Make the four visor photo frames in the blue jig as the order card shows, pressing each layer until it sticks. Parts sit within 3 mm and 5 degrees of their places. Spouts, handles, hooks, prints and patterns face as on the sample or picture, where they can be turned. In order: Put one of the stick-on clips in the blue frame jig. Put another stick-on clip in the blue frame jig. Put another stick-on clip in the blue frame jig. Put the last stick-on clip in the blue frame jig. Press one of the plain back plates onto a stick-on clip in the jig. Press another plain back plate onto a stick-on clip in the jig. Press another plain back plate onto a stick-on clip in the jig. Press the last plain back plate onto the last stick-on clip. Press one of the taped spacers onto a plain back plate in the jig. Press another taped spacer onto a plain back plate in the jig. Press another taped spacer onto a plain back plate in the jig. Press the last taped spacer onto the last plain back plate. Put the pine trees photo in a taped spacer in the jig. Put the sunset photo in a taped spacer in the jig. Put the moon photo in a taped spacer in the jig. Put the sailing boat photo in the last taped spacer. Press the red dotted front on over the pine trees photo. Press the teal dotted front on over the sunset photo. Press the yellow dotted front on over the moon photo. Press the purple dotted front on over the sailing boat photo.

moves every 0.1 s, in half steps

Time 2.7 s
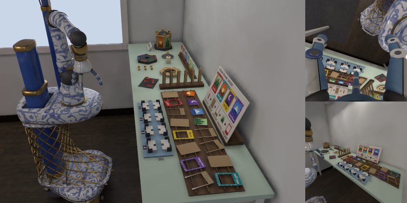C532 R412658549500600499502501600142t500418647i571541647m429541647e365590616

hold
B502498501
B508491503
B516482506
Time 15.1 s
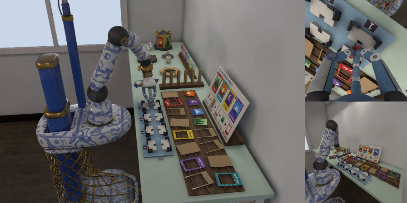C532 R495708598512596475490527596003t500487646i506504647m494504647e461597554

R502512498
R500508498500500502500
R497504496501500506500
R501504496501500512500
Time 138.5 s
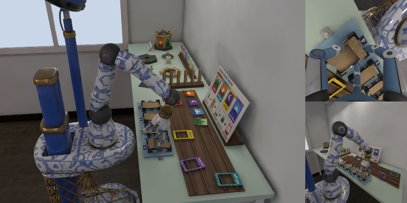C532 R500708503468595497448486584061t500459647i528516645m466524647e451604514

R497514496
R497514496
R499514496
R500514498
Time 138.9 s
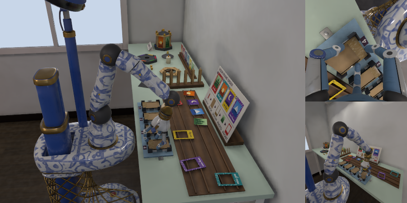C532 R500709503469595496448486584060t500460646i528516645m466525646e452604513

R498516498
hold
hold
R498508498t500505499m506492499
R498502498t500502500i503502501m503494500
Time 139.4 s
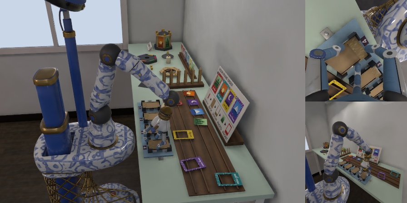C532 R500709503469595496448487585060t500460646i528516645m466526646e452604513

R498500498t500496500i509505501m498497500
Rt500493500i512507501m494500500
Rt500493500i510506501m493500500
Rt500493500m493500500
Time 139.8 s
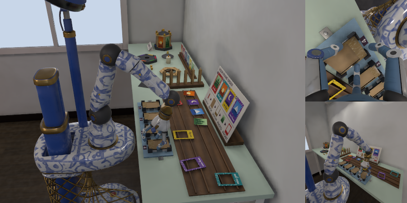C532 R500709503468595497448486584074t500455646i538522646m462525646e452604513

Rt500497500m496499500
Rt500499500m499499500
R499494496t500501500
R500486498
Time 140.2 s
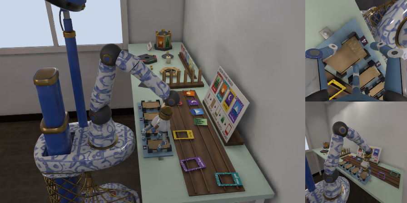C532 R500708503468595497448485584079t500452646i541523647m459524646e451604513

R507476503502504498500
R517470511503510495500t500502500i499500500m501499500
R536478525504520491500t500504500i495497500m505497500
R551490538506530489500t500501500i499500500m501499500
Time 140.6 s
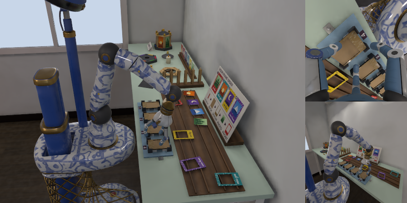C532 R504703506472596500454486588076t500454646i540523647m460523646e450604514

R570498553509540484500
R583500562510548480500t500499500i502501500
R590502567508550478500m499501500e532510495
R590502569505552476500
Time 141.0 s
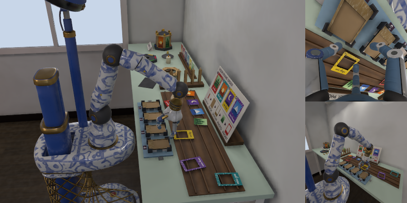C532 R521703519486598512481486597075t500454646i539523647m460522646e455605513

R590502569503552475500
R590500571501552473500
R591502573499552474500
R589502573499552474500
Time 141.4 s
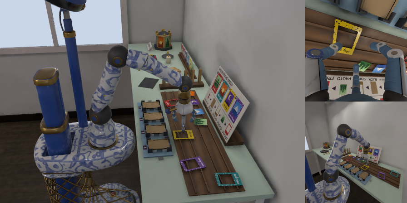C532 R541702535508599513516486598076t500454646i540523647m460523646e460607515

R589502573497550474500
R587502572493550475500
R577504564492544479500
R564508554492536483500
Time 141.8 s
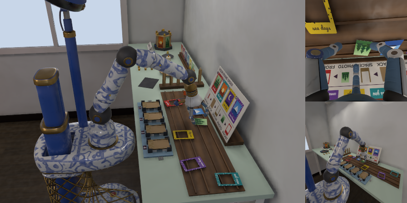C532 R559703550526596503546485588076t500454646i540523647m460523646e469610523

R544516536495526487500
R527522521496516491500
R511520506497508495500
R504516499
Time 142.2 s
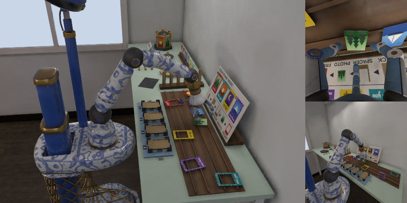C532 R567706555532595496556484581076t500454646i540523647m460523646e474613528

hold
hold
hold
hold
R499504496
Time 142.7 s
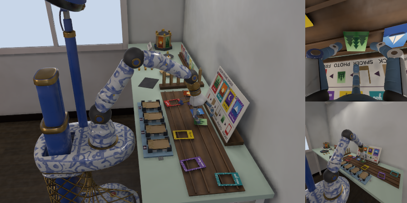C532 R567707555532595496556484581076t500454646i540523647m460523646e475613529

R499510496
R504518497
R505522497
R504520497
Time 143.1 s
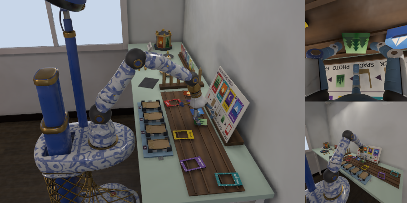C532 R568711555532595496556484581076t500454646i540523647m460523646e477615529

R499514496
hold
hold
Rt500502500i498499500m502499500
R497504496502500500500t500508500i493496500m507496500
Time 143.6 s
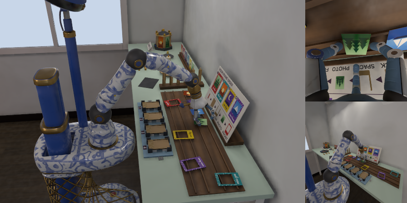C532 R568712555532594496556485581075t500456646i540523647m460523646e477615529

Rt500511500i490494500m510494500
Rt500511500i490494500m510494500
Rt500499500i499499499m501500500
Rt500503500i494496499m505497499
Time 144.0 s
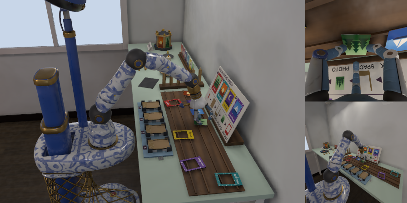C532 R568712555533594496556484581054t500465646i531519647m470517646e477615529

Rt500503499
hold
Rt500504499i496497499
hold
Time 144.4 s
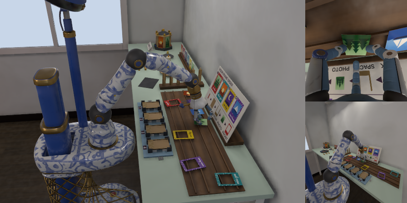C532 R568712555532594496556484581051t500466646i529519646m473516646e477615529

hold
R498492498
R498482498
R488466502500498500500
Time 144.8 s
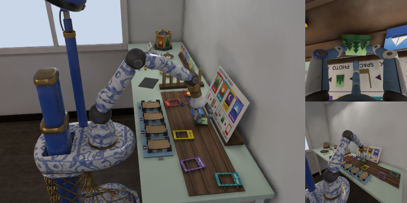C532 R568709555532594496556484581050t500466646i529519646m473515646e477615529

R475456509
R454462524500496502500
R434476538501494504500
R412490549501490506500
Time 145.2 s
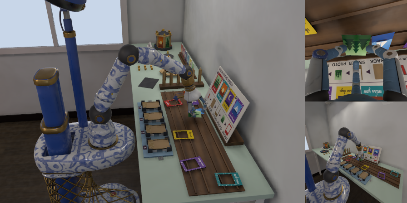C532 R558703562531595497554485583050t500466646i529519646m473515646e469610530

R398496558501490506500
R391500564502488508500
R389502564500488508500
R387502565500488508500
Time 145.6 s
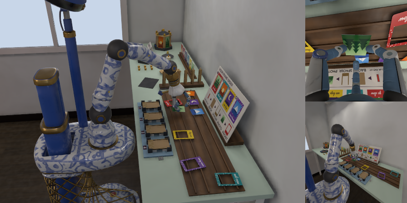C532 R535703576528596500547487587050t500466646i529519646m473515646e456605532

R387502565502488508500
R389502564502488508500
R392502561500490508500
R403502555500490508500
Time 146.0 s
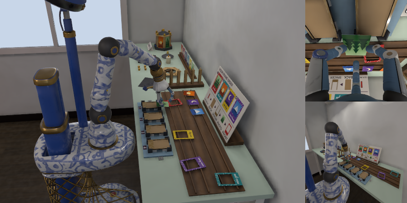C532 R513703589523597501541489591050t500466646i529519646m473515646e446603533

R420504545501492506500
R443508532501494504500
R465512520501496504500
R483512506
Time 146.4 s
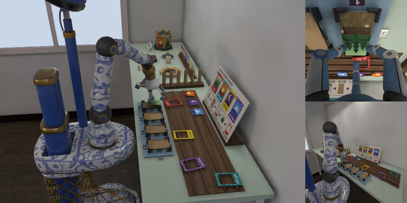C532 R503705596521598502538490592050t500466646i529519646m473515646e444603534

R492510500
hold
R499502496
hold
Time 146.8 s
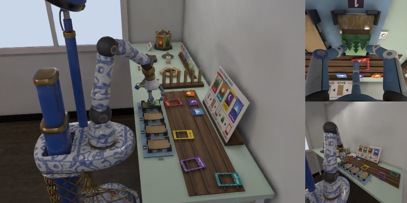C532 R502706596521598502538490592050t500466646i529519646m473515646e444603534

hold
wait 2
R497498495
hold
hold
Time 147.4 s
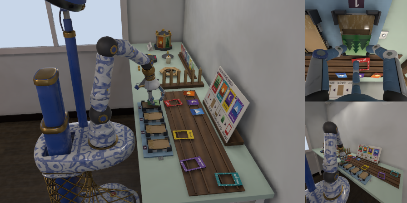C532 R502706596520598502538490592050t500466646i529519646m473515646e444603534

hold
R497502496
R497504496500498500500
R497508496
R499510496
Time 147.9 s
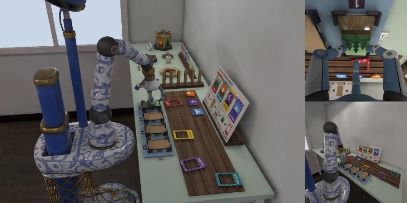C532 R502707596520598502537490592050t500466646i529519646m473515646e445603534

R499510496
R499508496
R497506496
R497504496i497496499
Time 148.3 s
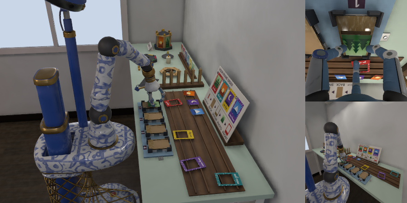C532 R502708596520598502537490592050t500466646i529519646m473515646e446603535

Rt500501500i499497499m498501500
Rt500497500i503499500m495503501
Rt500494500i505501500m493504501
Ri506502500m494504501
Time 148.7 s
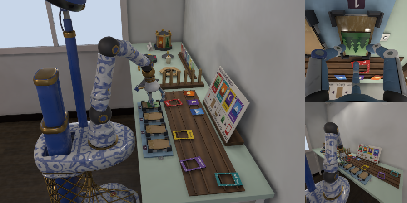C532 R502709596520598502537490592058t500462646i532519646m468518646e446603535

hold
Ri502501500m498501500
hold
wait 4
R497492495
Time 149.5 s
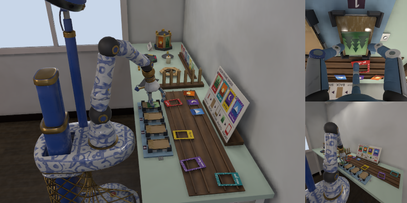C532 R502709596520598502537490592064t500460646i535520646m466520647e446603535

R499484496
R509474502500502500500
R521472514500502498500t500497500i503501500m497502500
R543480528502506498500t500494500i505503500m494503500
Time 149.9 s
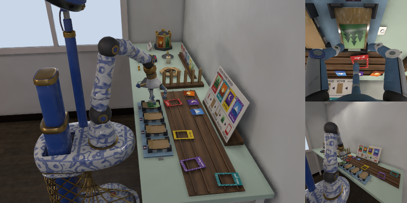C532 R505703598521598502538490592066t500459646i536521646m465520647e446603535

R564488544501510496500m495503500
R590496559501512494500
R605500570500514492500
R612502575502516491500
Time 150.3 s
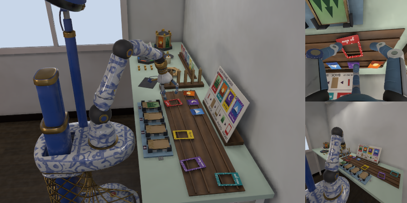C532 R525702612524597500546488588075t500454646i539523646m461523646e461609544

R612502577502516489500
R612500577502514489500
R609502573500514490500
R597506563500512492500
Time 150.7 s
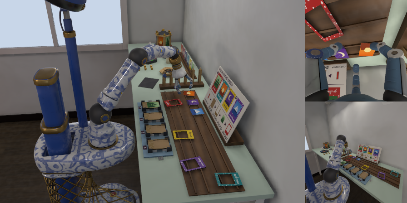C532 R549702628529596496555486582075t500454646i539523646m461523646e477625559

R578510551500510492500
R552516532503508493500
R528524517
R511522504501502496500
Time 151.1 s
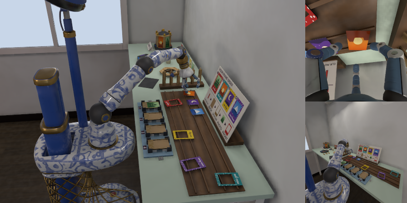C532 R559706635531595495559485579075t500454646i539523646m461523646e485641570

R500514498
R495508495
hold
hold
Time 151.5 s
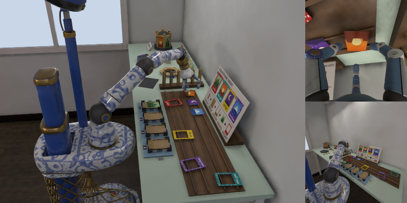C532 R560707635532595495559484579075t500454646i539523646m461523646e485642571

hold
R494504493
R496510493
R501518494
R505524493
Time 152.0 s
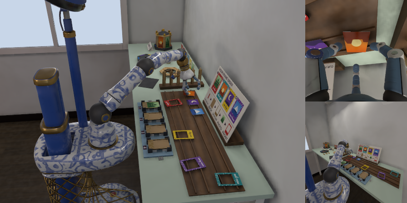C532 R561709635532595495559484579075t500454646i539523646m461523646e486643572

R503522493
R496514493
hold
R494502491
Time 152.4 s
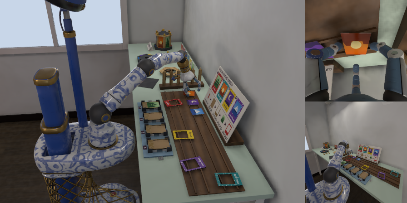C532 R561712635532595495559484579075t500454646i539523646m461523646e487645572

hold
Rt500505500i495497500m505497500
R492502493t500511500i491494500m510494500
Rt500512500i490494500m510494500
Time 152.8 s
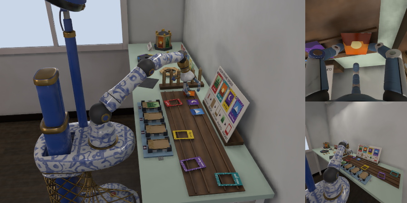C532 R561712635532595495559484579062t500461646i534520646m466519647e487645572

Rt500504500i497498500m503498500
Rt500503500i494497499m505497499
Rt500503500i495497499m505497499
hold
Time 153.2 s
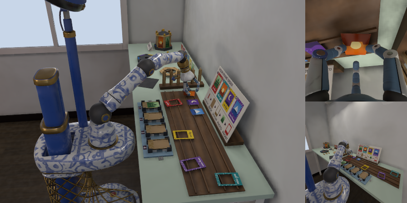C532 R561712635532595495559484579052t500465646i529518646m472516646e487645572

Rt500503499
hold
hold
hold
R494492493
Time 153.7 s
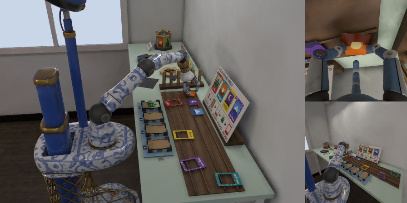C532 R561712635532595495559484579050t500465646i529519646m474515646e487645572

R492482491
R487466484500498500500
R480456474
R466460454502496502500
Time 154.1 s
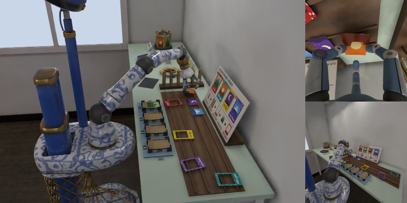C532 R559704633532595495558484580050t500465646i529519646m474515646e485640570

R450474437503492504500
R436486417501490504500
R427496405499490506500
R421500398499490506500
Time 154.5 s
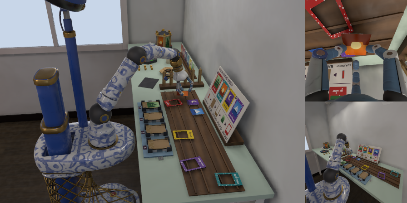C532 R546702616530595498553485584050t500465646i529519646m474515646e476621555

R421500396501490506500
R419500396499490506500
R419500396500490508500
R421500398500488508500
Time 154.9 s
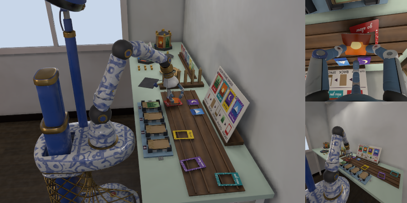C532 R529702595527596501547486587050t500465646i529519646m474515646e460608539

R421500396500488508500
R421500396498490509500
R422500400498490509500
R431500412499490506500
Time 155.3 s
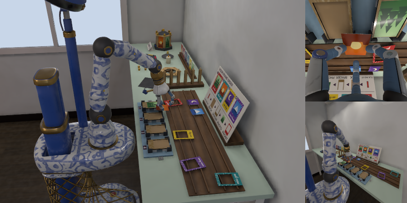C532 R514703575523597502540488591050t500465646i529519646m474515646e441602529

R444504426499492506500
R460508445499494504500
R474512465499496504500
R488512480
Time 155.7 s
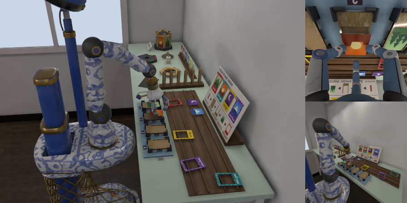C532 R506704566521598503537489592050t500465646i529519646m474515646e430601526

R496508491
hold
R497502496
hold
